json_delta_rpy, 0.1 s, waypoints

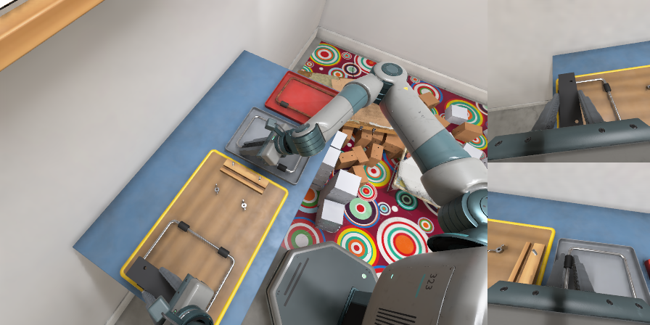R 637 -205 23, 67 7 -74, 7 -100 -4, 20. L 585 257 120, 68 3 -74, 4 -100 0, 47. Camera 442 141 735, 22 -38 -90, -84 -55 3

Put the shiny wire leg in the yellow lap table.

{"right": {"position": {"x": -0.1, "y": -0.1, "z": 10.0}, "grip": 0.00}, "left": {"position": {"x": -0.1, "y": 0.1, "z": 0.1}, "rotation": {"roll": -0.2, "pitch": 0.1, "yaw": 0.0}, "grip": 0.28}}
